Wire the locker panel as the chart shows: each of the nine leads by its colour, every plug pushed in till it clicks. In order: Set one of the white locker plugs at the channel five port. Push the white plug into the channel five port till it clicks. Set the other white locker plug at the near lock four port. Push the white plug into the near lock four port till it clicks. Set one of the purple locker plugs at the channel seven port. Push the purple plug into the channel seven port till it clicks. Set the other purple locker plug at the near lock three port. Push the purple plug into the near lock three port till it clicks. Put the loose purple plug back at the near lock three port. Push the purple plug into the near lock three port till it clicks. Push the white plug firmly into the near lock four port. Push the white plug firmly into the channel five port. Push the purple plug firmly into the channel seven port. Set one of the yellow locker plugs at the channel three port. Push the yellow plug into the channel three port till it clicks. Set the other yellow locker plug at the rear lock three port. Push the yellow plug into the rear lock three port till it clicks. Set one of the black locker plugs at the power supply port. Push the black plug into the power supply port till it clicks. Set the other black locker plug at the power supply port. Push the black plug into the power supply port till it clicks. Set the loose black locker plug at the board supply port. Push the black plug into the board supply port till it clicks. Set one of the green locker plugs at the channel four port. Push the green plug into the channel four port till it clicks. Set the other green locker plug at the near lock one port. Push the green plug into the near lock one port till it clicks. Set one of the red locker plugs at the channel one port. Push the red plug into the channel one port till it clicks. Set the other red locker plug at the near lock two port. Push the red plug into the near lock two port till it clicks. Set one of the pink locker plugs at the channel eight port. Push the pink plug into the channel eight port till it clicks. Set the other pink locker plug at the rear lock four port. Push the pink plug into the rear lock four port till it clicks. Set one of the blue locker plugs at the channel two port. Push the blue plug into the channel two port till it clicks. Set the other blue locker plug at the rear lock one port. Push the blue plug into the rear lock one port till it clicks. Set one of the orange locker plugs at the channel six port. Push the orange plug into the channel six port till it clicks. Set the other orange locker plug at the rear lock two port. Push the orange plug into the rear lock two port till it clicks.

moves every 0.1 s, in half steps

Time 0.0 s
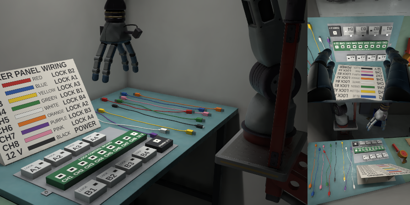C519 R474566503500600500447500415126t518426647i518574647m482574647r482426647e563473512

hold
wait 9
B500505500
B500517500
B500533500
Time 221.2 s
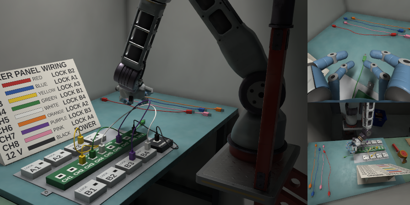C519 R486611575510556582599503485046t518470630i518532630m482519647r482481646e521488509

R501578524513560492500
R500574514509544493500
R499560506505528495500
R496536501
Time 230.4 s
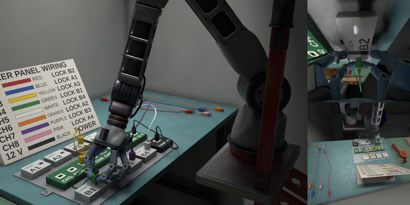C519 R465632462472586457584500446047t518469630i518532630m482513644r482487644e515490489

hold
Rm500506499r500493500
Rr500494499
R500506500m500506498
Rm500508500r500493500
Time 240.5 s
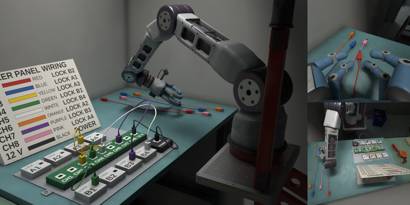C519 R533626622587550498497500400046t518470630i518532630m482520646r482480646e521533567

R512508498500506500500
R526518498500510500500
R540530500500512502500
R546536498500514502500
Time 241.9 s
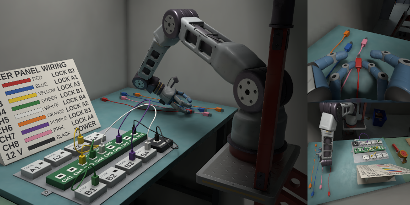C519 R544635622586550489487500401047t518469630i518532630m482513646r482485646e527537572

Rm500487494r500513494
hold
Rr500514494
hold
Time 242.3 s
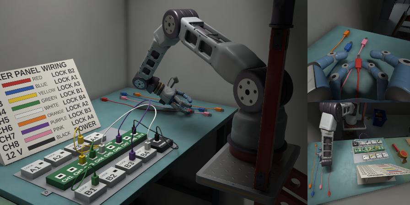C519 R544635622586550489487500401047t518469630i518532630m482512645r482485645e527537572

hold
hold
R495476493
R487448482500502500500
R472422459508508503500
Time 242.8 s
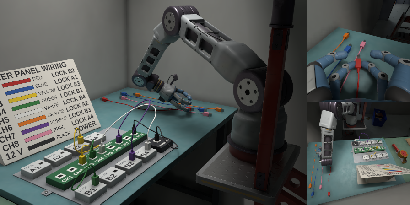C519 R543630620586550489487500401047t518469630i518532630m482512645r482485645e527532570

R459412439515514506500
R449410424519518509500
R444420415522520511500
R441426409524524511500
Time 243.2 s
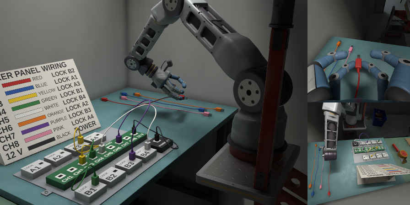C519 R532612604581558487475513404047t518470630i518532630m482512645r482485645e526513557

R441432407526526513500
R438438406528528514500
R438442402530530514500
R436448400532532514500
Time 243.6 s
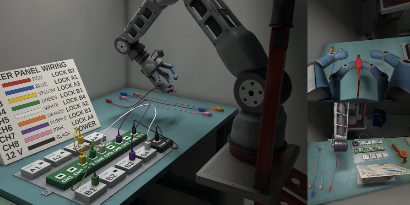C519 R519598584572568485455529416047t518470630i518532630m482512645r482485645e527498540

R434450400534532515500
R431454398535532517500
R431458398535534517500
R431464397535536517500
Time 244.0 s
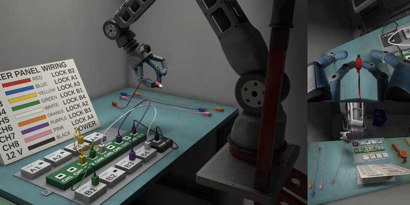C519 R505589562560579489433542439047t518470630i518532630m482512645r482485645e531486523

R429468395535536517500
R427474395537534517500
R425482395537534519500
R425494393537534519500
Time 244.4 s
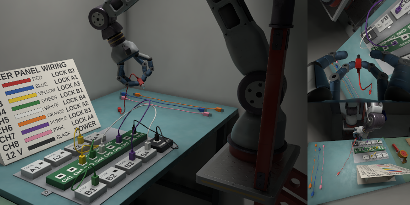C519 R489583540548588499416546470047t518470630i518532630m482512645r482485645e534480508

R425504393535534517500
R425516395535534517500
R425526397535532517500
R425540399533532518500
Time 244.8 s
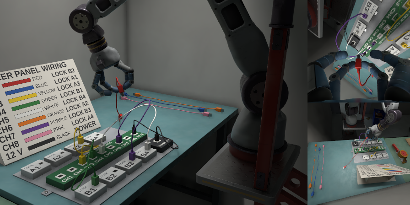C519 R473586517539591513408538504047t518470630i518532630m482512645r482485645e529481496

R428550403532530516500
R428556407530528516500
R430560407528528514500
R430560407526526515500
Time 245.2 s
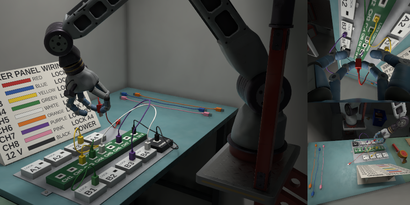C519 R457598497533590527408524532047t518470630i518532630m482512645r482485645e516489485

R430558407526524515500
R430556407524522513500
R430558407519518509500
R435566412515512508500
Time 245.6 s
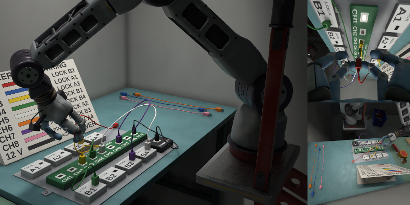C519 R442610477531587538414509549047t518470630i518532630m482512645r482485645e501505471

R443574421509508505500
R460572447505504503500
R480560472
R493534491
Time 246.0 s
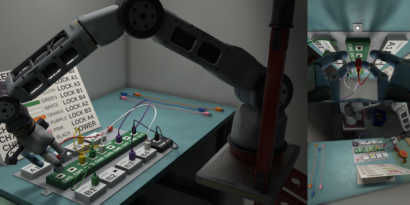C519 R433625465531586541415505553047t518470630i518532630m482512645r482485645e491522462

hold
R500498500
hold
Rm500494501r500506501
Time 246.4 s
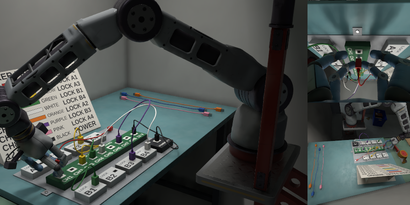C519 R433626465531586541415505553047t518470630i518532630m482512645r482485645e491522462

R500500500m500487494r500513494
hold
hold
Rr500513495
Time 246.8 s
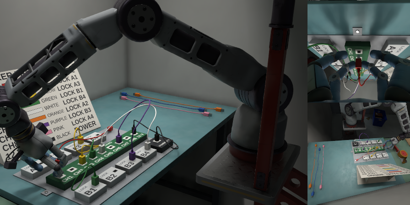C519 R433626465530586541415505553046t518470630i518532630m482513645r482486645e491522462

Rr500513495
hold
hold
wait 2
R500506500502502500500
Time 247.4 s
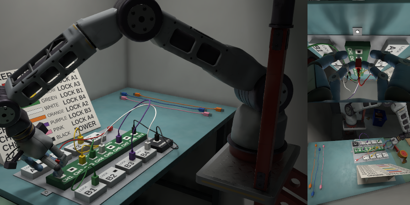C519 R433626465531586541415505553047t518469630i518532630m482512645r482485645e491522462

R500512502504504499500
R500514502504504499500
R500514500
R500516500
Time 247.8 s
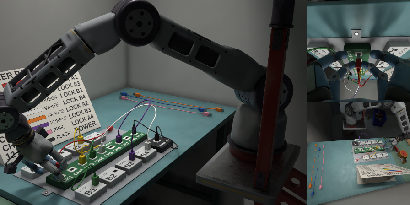C519 R433630465532585542417504555047t518469630i518532630m482512645r482485645e490525461

R500516500
R500518502
R502518502
R502514502
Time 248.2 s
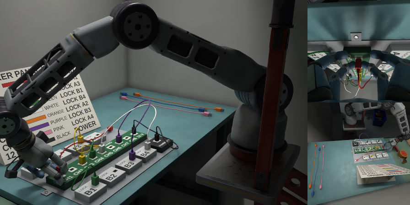C519 R433632465532585543417504555047t518469630i518532630m482512644r482485645e489527461

hold
R500508502
hold
Rm500507500r500494500
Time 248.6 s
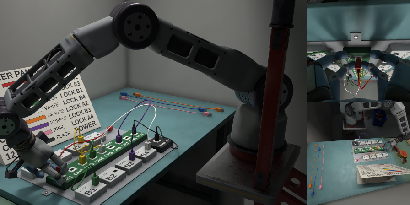C519 R433632465532585543417504555047t518469630i518532630m482512644r482485644e489527461

Rm500506499r500493500
Rr500493499
Rm500508500r500494500
Rm500504502r500499501
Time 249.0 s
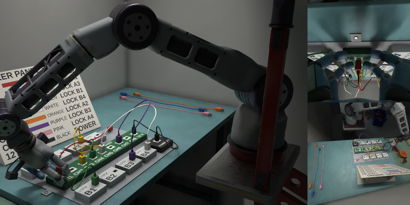C519 R433633465532585542417504555047t518469630i518532630m482520643r482478644e489527461

Rm500502503r500501502
Rm500498502r500503502
Rm500498502
hold
hold
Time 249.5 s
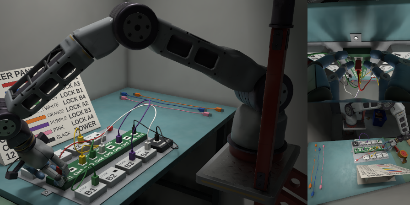C519 R433633465532585542417504555046t518470630i518532630m482520647r482480646e489527461

R502472500
R502450500
R502460500
R500488500
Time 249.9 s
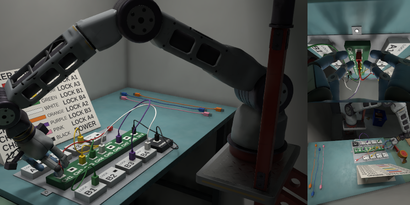C519 R434626465531585542417504555046t518470630i518532630m482520647r482481646e491523462

R500498500
hold
Rm500492500r500506501
Rr500507501
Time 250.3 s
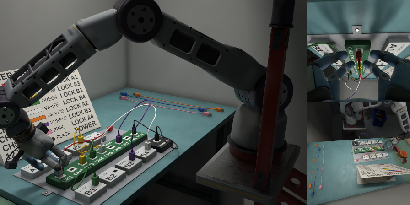C519 R434626465532585542417504555046t518470630i518532630m482517647r482483647e491523462

Rm500491499r500508500
Rm500491498r500510498
hold
hold
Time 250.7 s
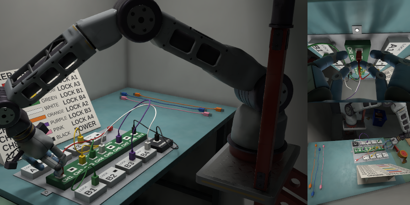C519 R434626465532585542417504555046t518470630i518532630m482509646r482491646e491523462

Rm500495499r500506499
Rm500493498r500508498
Rm500490497r500510497
Rm500489496r500512496
Rm500488495r500513494
Rm500487494
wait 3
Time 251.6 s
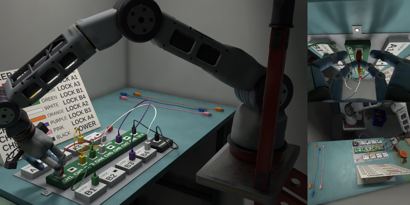C519 R434626465532585542417504555046t518470630i518532630m482509647r482491647e491523462

R500502500
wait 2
R502510500
R502518502
R502522502
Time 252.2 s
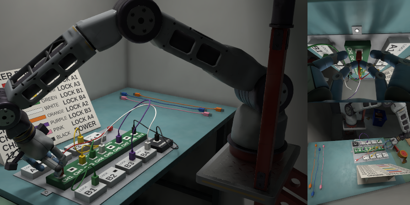C519 R434627465532585543417503555046t518470630i518532630m482508646r482491646e491523461

R503524504m500496499r500505498
R502520502m500494498r500507497
Rm500493498r500509497
R502510500m500491498r500510497
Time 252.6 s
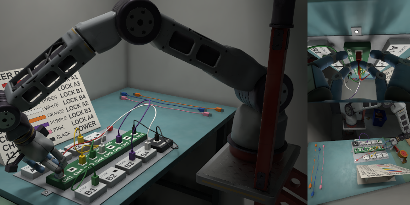C519 R434628466532584543417503555047t518469630i518532630m482508645r482491646e490524461

R502502500m500492499r500510498
R502502500m500492499
Rm500497499r500504499
R500504500m500494497r500506497
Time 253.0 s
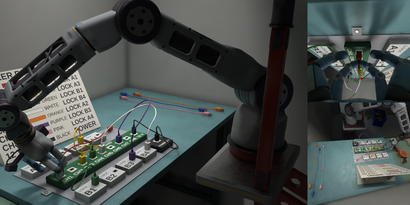C519 R434628465532585543417503555046t518470630i518532630m482509647r482491647e490524461

Rm500493496r500507496
Rm500505499r500495499
Rm500506499r500494499
Rm500506499r500494499
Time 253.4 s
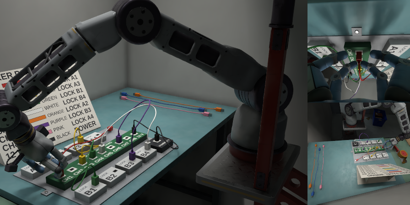C519 R434628465532585542417504555046t518470630i518532630m482512645r482488645e490524461

Rm500509500r500492500
Rm500507501r500493501
Rm500505502
Rr500498501
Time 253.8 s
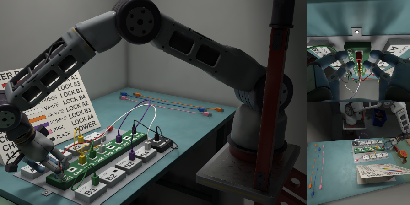C519 R434628465532585542417504555046t518470630i518532630m482520647r482480646e490524461

hold
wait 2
R495476491499498504500
R488446486497498508500
R484410490496500515500
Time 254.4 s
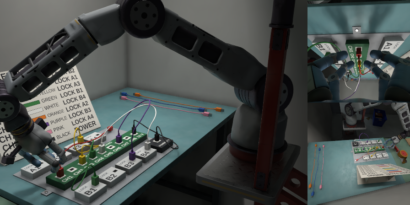C519 R432621463528587541416501554046t518470630i518532630m482520647r482480646e492520461

R485394506492504517500
R497400539483516521500
R508428570471530520500
R516452583461544522500
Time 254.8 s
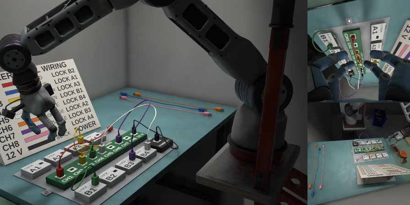C519 R431602473519596523426498567046t518470630i518532630m482520647r482481646e502503472

R517474580457552524500
R519484580455560528500
R519490580458566530500
R523496580460574530500
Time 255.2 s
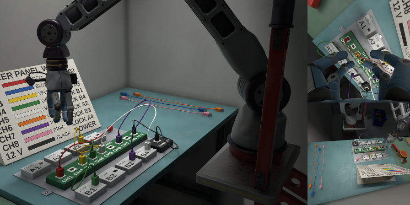C519 R434599487503599490458510590046t518470630i518532630m482520647r482481646e515490490

R525500579462580532500
R529502579470586530500
R531506576476588530500
R533510574490584530500
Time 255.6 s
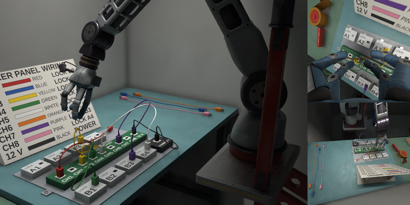C519 R440600506464591478521531593046t518470630i518532630m482520647r482481646e530481501

R533512576504578528500
R532512572521560523500
R532516568539542519500
R529518563547534516500
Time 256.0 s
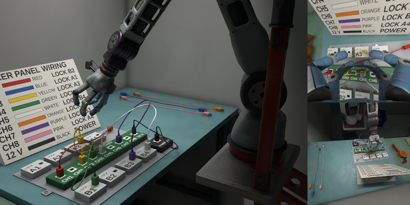C519 R447602523447584514553520582046t518470630i518532630m482520647r482481646e538477500

R525522563546534514500
R523526563538544513500
R521528562530558512500
R518528556526564511500
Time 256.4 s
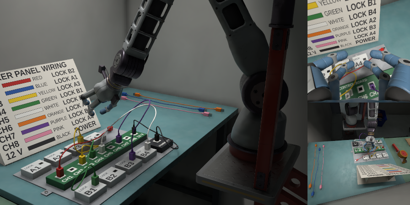C519 R453607538453571553579507561046t518470630i518532630m482520647r482481646e531480497

R515530552525566507500
R513536549523566505500
R509542547523564503500
R506548546522564499500
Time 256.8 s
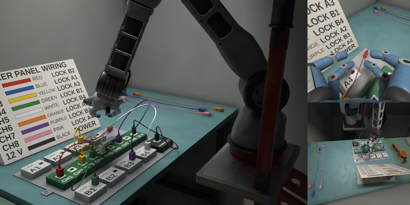C519 R457613549480560577597503523046t518470630i518532630m482520647r482481646e513491496

R504556540520560497500
R500560526516544496500
R498554514510526497500
R499532506506512497500
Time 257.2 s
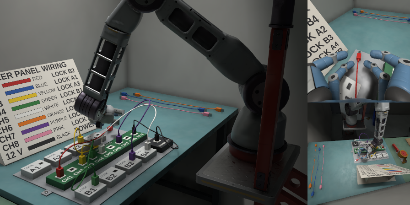C519 R460625556510550586599500488046t518470630i518532630m482520647r482481646e497508497

R498512502502504500500
hold
hold
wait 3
R498498500
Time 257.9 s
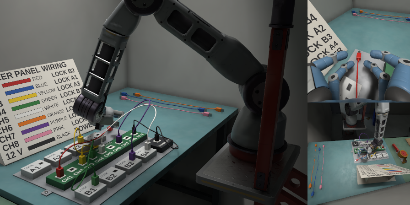C519 R459626556511550586599500487046t518470630i518532630m482520647r482481646e496510498

hold
hold
hold
R499508510500504500500
R501516524500510500500
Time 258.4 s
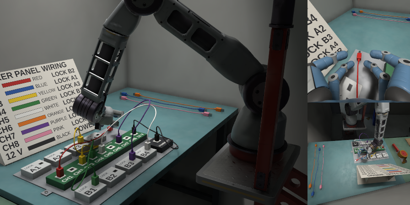C519 R459626557512550586599500486046t518470630i518532630m482520647r482481646e495511498

R503526538500514500500
R504532544500514500500
R505534536500510500500
R505526522
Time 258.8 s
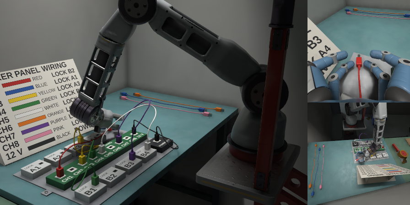C519 R460632565520550584597500477046t518470630i518532630m482520647r482481646e492517504

R503514510
hold
hold
hold
Rr500512496
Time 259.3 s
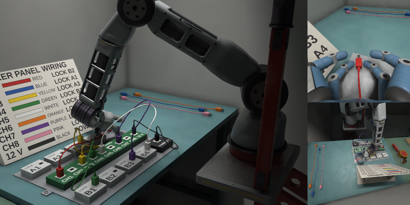C519 R461634566520550584597500477047t518469630i518532630m482519647r482481646e491519505

Rr500514495
Rm500492500r500514495
Rm500486495r500513494
Rr500513494
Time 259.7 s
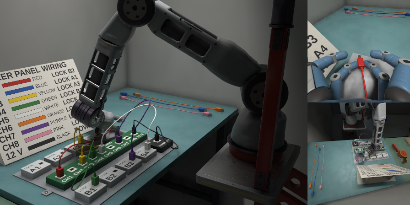C519 R461634566520550584597500477047t518469630i518532630m482519647r482491643e491519505

hold
Rr500512494
hold
hold
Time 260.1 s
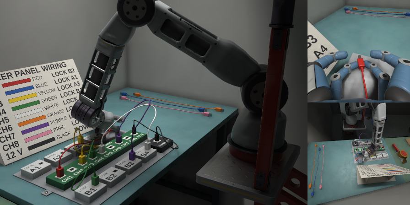C519 R461634566520550584597500477047t518469630i518532630m482519647r482492642e491519505

hold
R499474496500498502500
R498444488501496508500
R500412474497484523500
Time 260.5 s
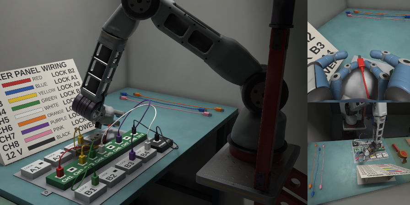C519 R460626565515551585598505480047t518469630i518532630m482519647r482492642e494514504

R503396461491472534500
R507392449483468541500
R508410442478466543500
R513424436474468542500
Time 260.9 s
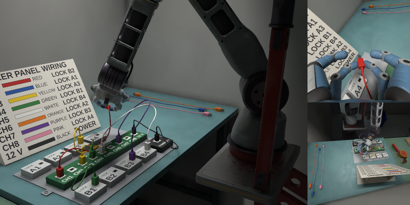C519 R461605553478560577594534501047t518470630i518532630m482519647r482492642e518488498

R515436431467468539500
R516448425460470534500
R519456419455474528500
R520464410447484526500
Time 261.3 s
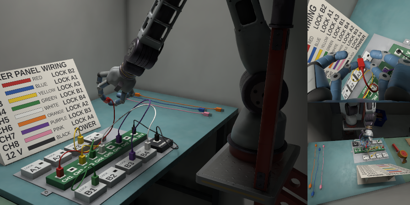C519 R464595535449570550582557505047t518470630i518532630m482519647r482492642e545474495

R521472406438494521500
R522482408433506513500
R522490410432514505500
R520498408431518499500
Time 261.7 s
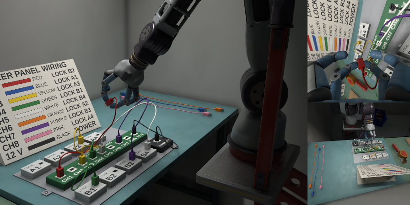C519 R468592517443580520576560476047t518470630i518532630m482519647r482492642e563469492

R517504405432518491500
R518516399436512479500
R520532396443504468500
R513556407456498460500
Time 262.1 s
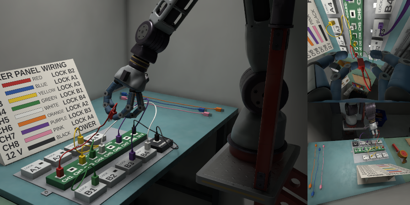C519 R474597491459590483580526446047t518470630i518532630m482519647r482492642e563469491

R508578426467492454500
R501602451479490452500
R496614472486490458500
R496602488492494469500
